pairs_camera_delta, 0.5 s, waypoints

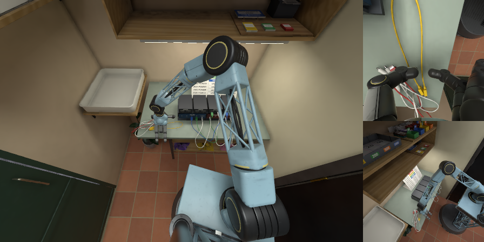R -146 48 1008, 0 55 83, -2 83 -55, 21, tips 0 -23 158, 30 123 159, 0 21 160, -30 123 158. Base. Camera 899, 0 -55 -83

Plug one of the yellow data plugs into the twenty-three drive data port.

position x=+1 y=+16 z=+27 rotation rx=+0.1 ry=+0.0 rz=+0.0 grip=+1 thumb thumb_x=+0 thumb_y=+0 thumb_z=+1 index index_x=+0 index_y=+2 index_z=-2 middle middle_x=+0 middle_y=+0 middle_z=+0 ring ring_x=+0 ring_y=+2 ring_z=-1 | base forward=+0 left=+0 turn_left=+0.0
